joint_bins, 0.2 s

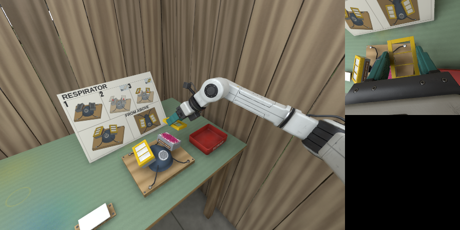R joints 89 68 -81 94 -99 62 5, 831 -264 140, 61 21 -76, 0 -96 -27, 58. Torso joints 408. Base. Camera 500 129 527, 54 -61 -57, -75 -66 0

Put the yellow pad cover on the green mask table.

117 130 130 96 130 122 100 132 128 128 128 128
